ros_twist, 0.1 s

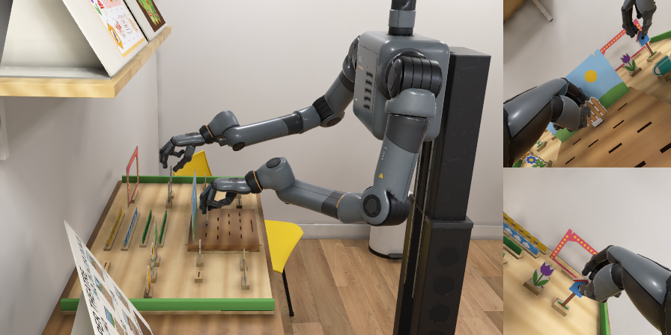R 658 -291 115, 41 6 -91, 90 12 41, 18, tips 17 36 123, 26 71 125, 6 71 124, -12 33 67. L 525 -28 74, 46 -2 -89, -89 7 -46, 0, tips 21 -56 115, 25 -67 124, 6 -64 127, -12 -33 68. Base. Camera 486 1488 704, -4 -95 -31, -100 4 3

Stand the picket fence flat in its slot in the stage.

right_twist: {linear: {x: 0.002, y: -0.001, z: -0.024}, angular: {x: 0.00, y: 0.00, z: 0.00}}
right_gripper: {position: 0.018}
right_thumb: {thumb_x: 0.000, thumb_y: 0.000, thumb_z: 0.000}
right_index: {index_x: 0.000, index_y: 0.000, index_z: 0.000}
right_middle: {middle_x: 0.000, middle_y: 0.000, middle_z: 0.000}
right_ring: {ring_x: 0.000, ring_y: 0.000, ring_z: 0.000}
left_twist: {linear: {x: 0.004, y: 0.002, z: -0.012}, angular: {x: 0.00, y: 0.00, z: 0.00}}
left_gripper: {position: 0.000}
left_thumb: {thumb_x: 0.000, thumb_y: 0.000, thumb_z: 0.000}
left_index: {index_x: 0.000, index_y: 0.000, index_z: 0.000}
left_middle: {middle_x: 0.000, middle_y: 0.000, middle_z: 0.000}
left_ring: {ring_x: 0.000, ring_y: 0.000, ring_z: 0.000}
cmd_vel: {linear: {x: 0.000, y: 0.000}, angular: {z: 0.00}}
